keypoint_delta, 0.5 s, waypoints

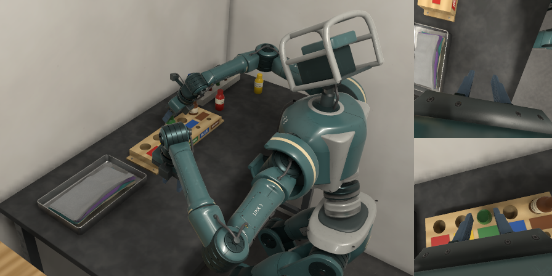R -100 937 1437, -44 84 33, 58 -1 82, 46. L -63 860 975, -4 96 26, 82 18 -54, 38. Base. Camera 1031, 2 58 81, 100 -4 0

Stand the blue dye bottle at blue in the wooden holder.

R500471503 B500500500
